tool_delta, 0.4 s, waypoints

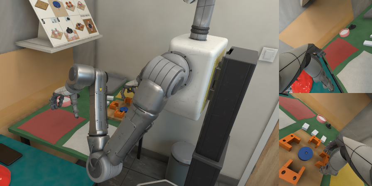R -8 631 1123, 0 100 1, -94 0 35, 47, tips 13 18 134, 26 81 135, 7 81 136, -11 46 60. L -272 500 742, 0 100 0, 87 0 -50, 104, tips 9 10 133, 25 -112 135, 6 -113 135, -11 -113 131. Base. Camera 696, 5 46 89, 100 -10 0

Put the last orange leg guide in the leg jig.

R501501500500500500485t500521496i499491498m500488497r500499501 L500500500500500500500 B500500500
